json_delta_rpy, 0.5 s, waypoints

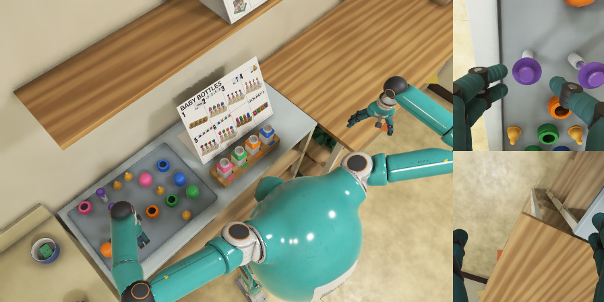R 150 -429 281, 0 0 -100, 75 66 0, 126, tips 0 -75 146, 12 74 147, -12 74 147. L 282 492 115, -1 0 -100, 98 21 -1, 44, tips 0 31 145, 12 -30 146, -12 -30 147. Base. Camera -221 445 1453, 41 -27 -87, -52 -85 2

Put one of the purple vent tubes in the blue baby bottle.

{"right": {"position": {"x": 0.1, "y": 0.1, "z": 0.0}}, "left": {"position": {"x": -1.3, "y": -0.2, "z": -25.7}, "thumb": {"thumb_x": 0.0, "thumb_y": 0.4, "thumb_z": -0.1}, "index": {"index_x": 0.0, "index_y": -0.1, "index_z": 0.4}, "middle": {"middle_x": 0.0, "middle_y": 0.4, "middle_z": -0.4}}}
